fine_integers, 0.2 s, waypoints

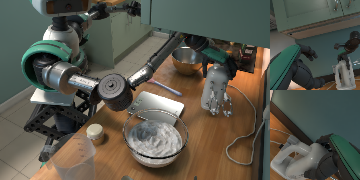R 687 -225 202, 19 -7 -98, 94 -28 20, 74, tips 16 4 125, 22 91 125, 4 93 125, -13 92 122, -27 89 109. L 520 71 307, 45 -74 -51, -61 16 -77, 60, tips 15 -9 125, 24 -84 126, 6 -84 125, -10 -40 66, -22 -39 60. Base. Camera 346 -879 632, 3 80 -61, 100 -4 0
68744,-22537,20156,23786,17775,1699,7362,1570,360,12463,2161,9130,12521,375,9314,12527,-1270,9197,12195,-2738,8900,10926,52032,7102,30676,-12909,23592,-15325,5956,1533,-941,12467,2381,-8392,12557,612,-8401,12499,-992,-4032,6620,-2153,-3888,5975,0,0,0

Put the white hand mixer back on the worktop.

71952,-19805,21043,24452,16664,1682,5914,1794,5869,10962,2031,6262,12315,377,7779,12323,-1178,8392,12189,-2731,8895,10960,51996,11669,28374,-10054,23114,-15265,5960,1543,-911,12467,2379,-8409,12558,609,-8417,12502,-996,-4063,6541,-2133,-3890,5987,-1,3,1
